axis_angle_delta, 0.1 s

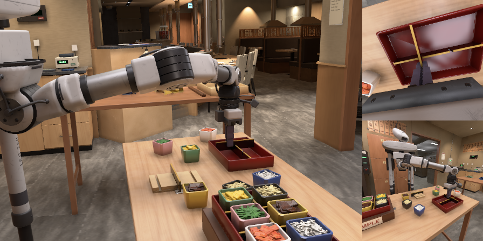R 762 344 45, 0 -1 -100, 23 -97 1, 3. Base. Camera 631 -796 405, -3 97 -24, 100 2 -3

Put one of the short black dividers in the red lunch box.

position: 0.0 0.0 -0.6; rotation: 0.15 -0.12 0.98 0.1; gripper: 0.0
base: 0.0 0.0 0.0
